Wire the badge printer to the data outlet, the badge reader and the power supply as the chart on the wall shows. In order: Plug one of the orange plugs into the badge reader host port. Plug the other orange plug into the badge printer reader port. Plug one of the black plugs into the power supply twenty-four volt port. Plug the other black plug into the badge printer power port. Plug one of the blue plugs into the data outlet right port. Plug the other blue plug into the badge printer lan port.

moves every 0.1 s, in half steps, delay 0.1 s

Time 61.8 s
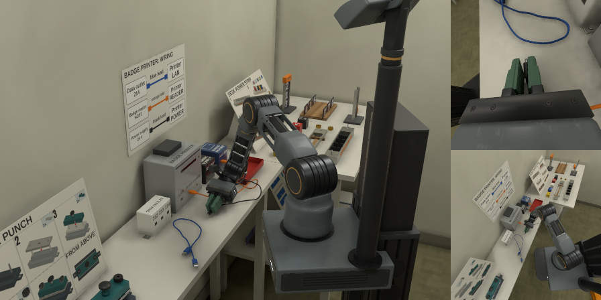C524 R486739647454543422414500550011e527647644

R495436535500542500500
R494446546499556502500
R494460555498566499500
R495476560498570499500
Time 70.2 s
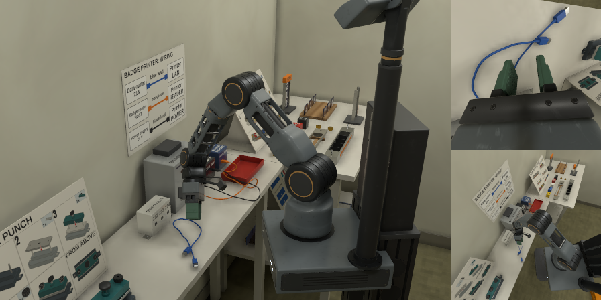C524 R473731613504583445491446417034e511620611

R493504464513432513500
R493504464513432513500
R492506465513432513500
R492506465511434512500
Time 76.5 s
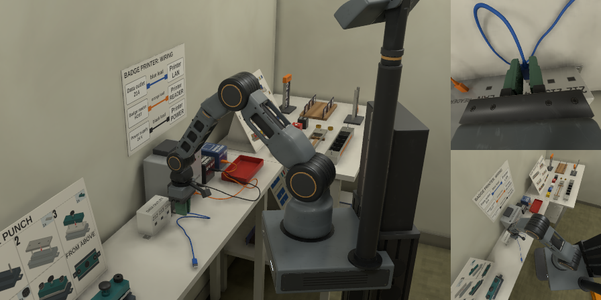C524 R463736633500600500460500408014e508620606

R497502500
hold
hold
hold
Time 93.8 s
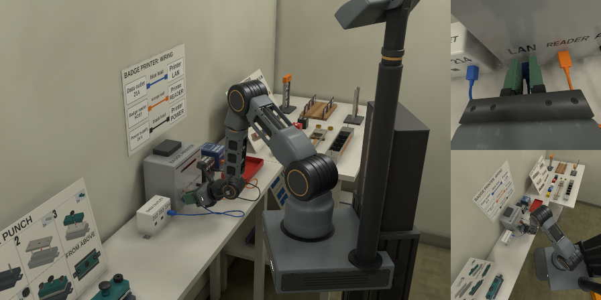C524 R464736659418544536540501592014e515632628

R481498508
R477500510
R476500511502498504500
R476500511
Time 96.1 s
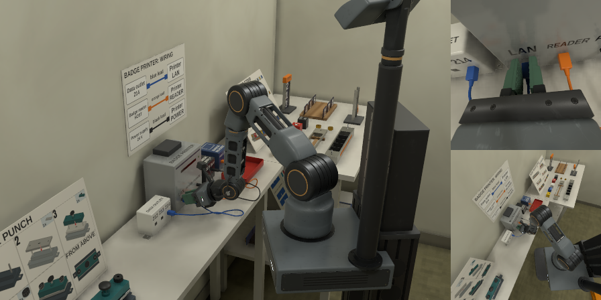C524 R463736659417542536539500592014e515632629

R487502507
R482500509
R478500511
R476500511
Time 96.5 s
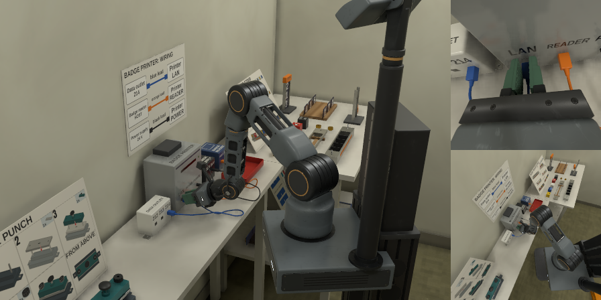C524 R463736659417543535539500592014e515632628

hold
hold
R482500509
R489500507
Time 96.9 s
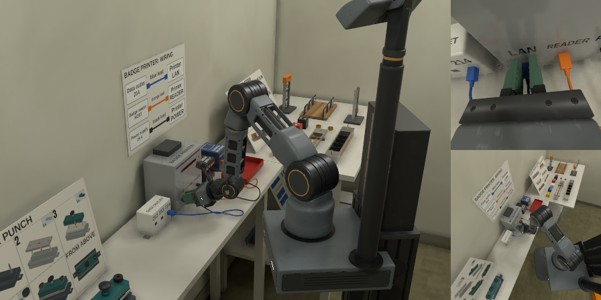C524 R463736659418544536540501592014e515632628

R496500502
R503500500
R508500496
R512498494
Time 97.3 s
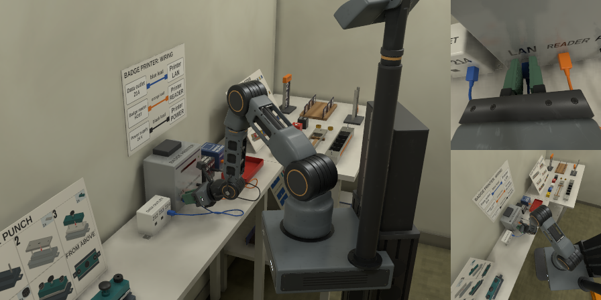C524 R463736659417543536540500592014e515632628

R513496493
R512492494
R512490494
R506488499
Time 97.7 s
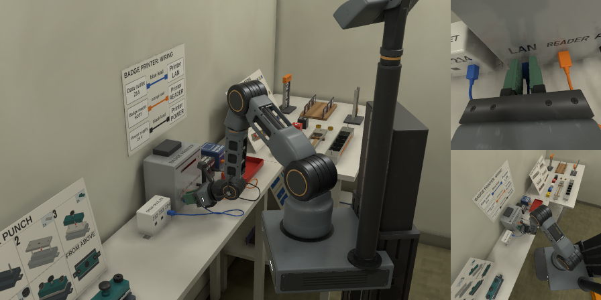C524 R465736658417543535539500592014e515632628

R496496502
R492500504
R489498504
R486498504
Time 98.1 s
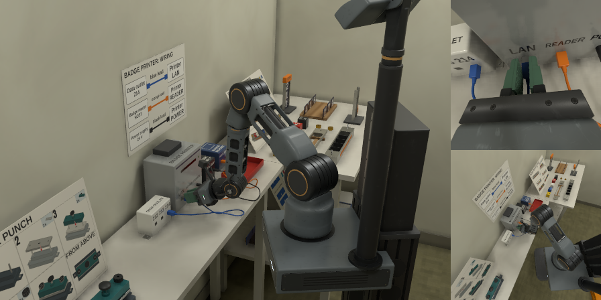C524 R465735659417543535539501592014e516630628

hold
hold
R496500502
R504500498
R512500494
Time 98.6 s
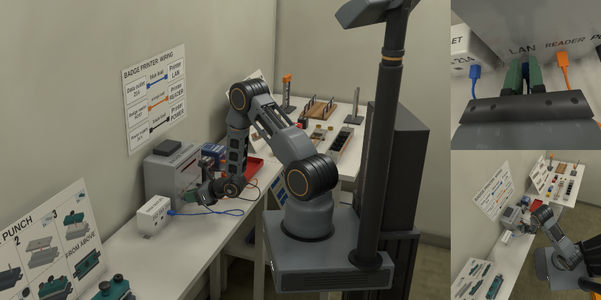C524 R465735659417543536540500592014e516630628

R519500492
R514500496
hold
hold
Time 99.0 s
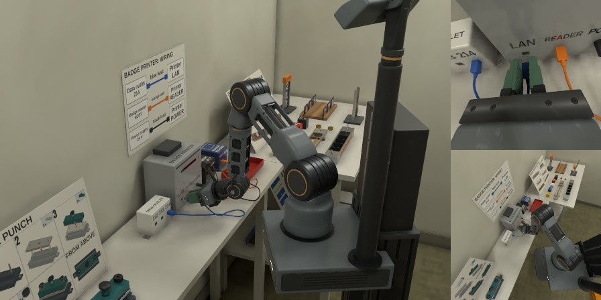C524 R467735657417542536539500592014e517630629

hold
R494504501498500493500
R487508503496500489500
R486504504498500490500
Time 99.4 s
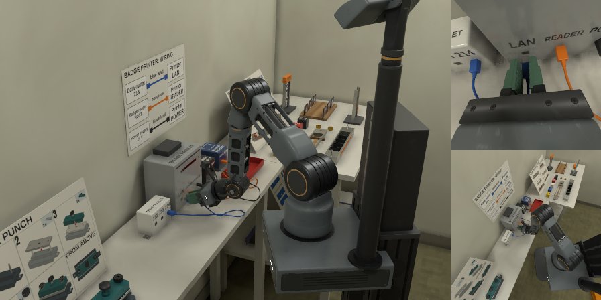C524 R467735658418545535539500592014e517630628

R488500506
R491500505
R492502504
R492500504
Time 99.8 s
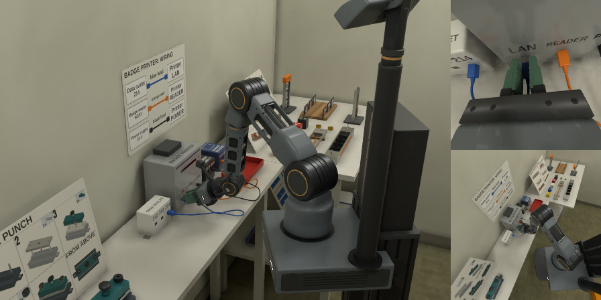C524 R464736659419548535540500592014e516629627

R493498502
R493498502
hold
hold
R492498504
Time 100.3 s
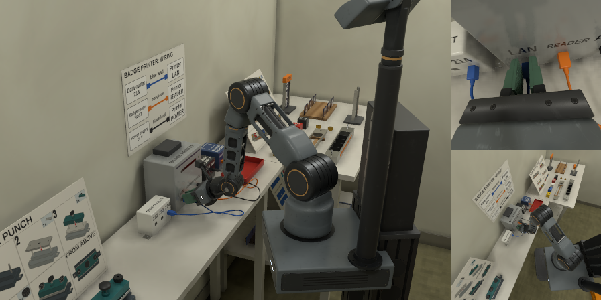C524 R464736659420548535540500592014e516629627

R488498506
R487498507
R487498507
R484500507
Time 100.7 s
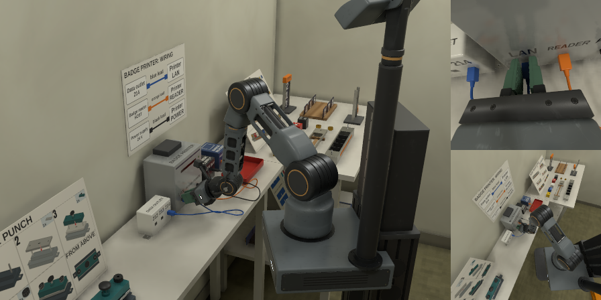C524 R463736659420549535540500592014e516629627

R482500509
R482500509
hold
hold
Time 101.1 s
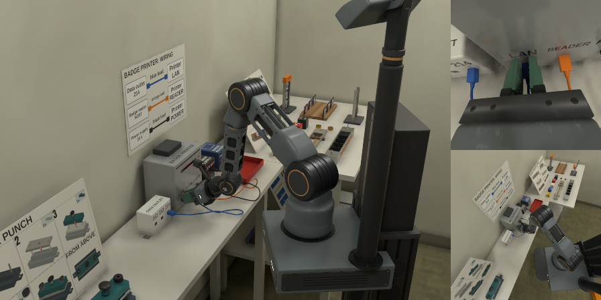C524 R463736659420549535540500592014e515629626

R484500507
R482500509
hold
hold
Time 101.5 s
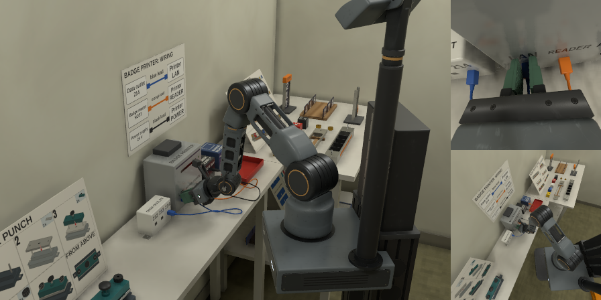C524 R462736660420549535540500592014e515630626

R489500504
R495500503
R500500500
R504500498
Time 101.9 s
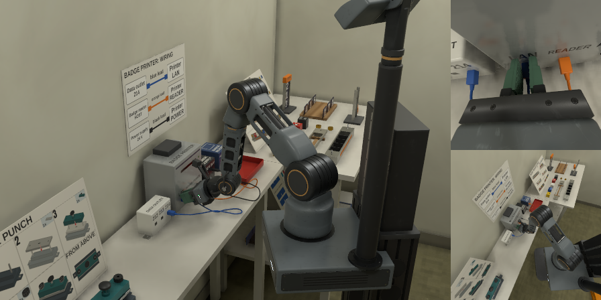C524 R462736660420549535539500592014e515630626

hold
hold
R501500498500500500520
hold
hold
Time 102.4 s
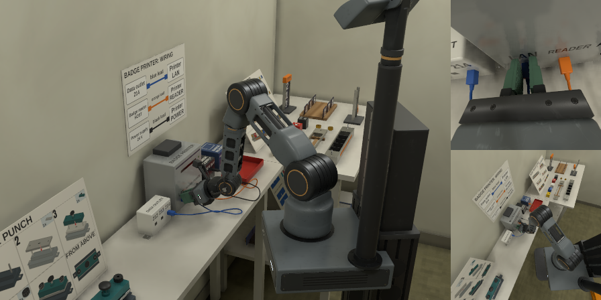C524 R462736660419548535540500592014e515630627

hold
hold
hold
R500492500
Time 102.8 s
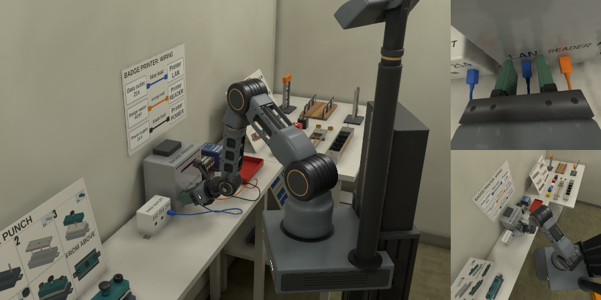C524 R462736660419548535540500592034e515630627

R504482498
R509468495
R516456493
R523438490
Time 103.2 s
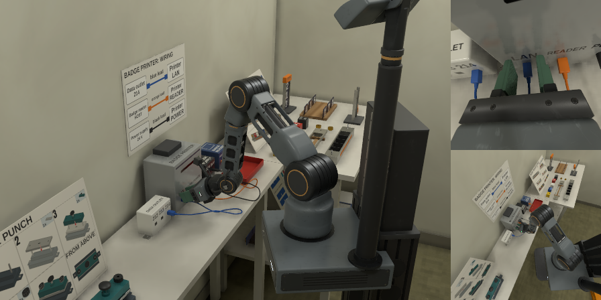C524 R463732659419548535540500592034e517627625

R531424487
R539412483
R544410481499500502500
R542420483
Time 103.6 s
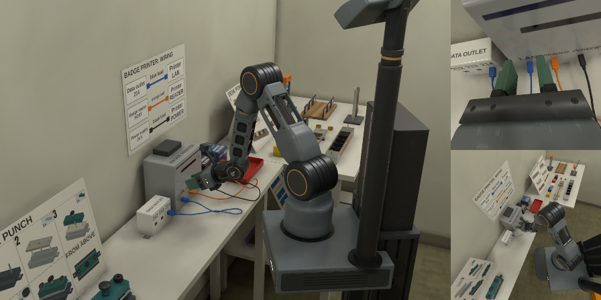C524 R469717656419548535540500592034e526613617

R535434485
R524454489
R516470493
R507486498
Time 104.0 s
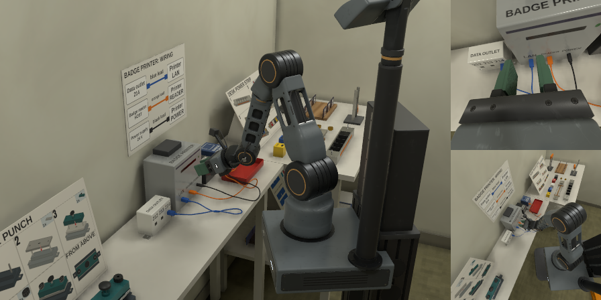C524 R477703653419547535540500592034e538603606

hold
R500500500
hold
hold
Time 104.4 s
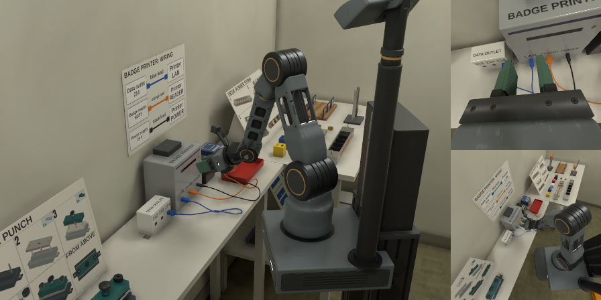C524 R478701653419548535540500592034e540601604

hold
hold
hold
hold
